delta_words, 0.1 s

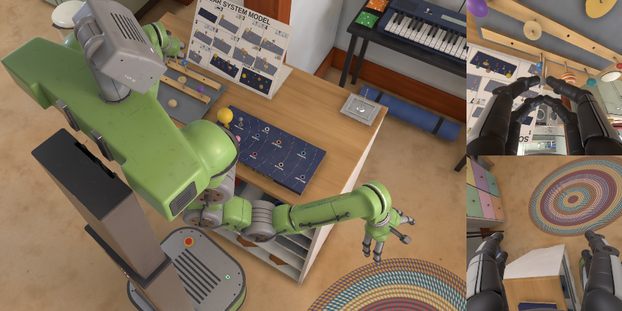R 398 1184 440, 42 91 -3, -68 29 -67, 126, tips 18 -74 147, 18 74 147, -18 74 147, -18 -74 147. L -262 1232 1217, 12 84 53, -98 1 20, 7, tips 18 9 146, 18 -14 146, -18 -6 146, -18 4 146. Base. Camera 2260, -3 85 52, 100 3 0

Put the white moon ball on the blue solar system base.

R right 0 L right 50 up 6 near 29 cw 6 tipright 1 close 7t500485493i500523489m500521488r500477487 B500500500
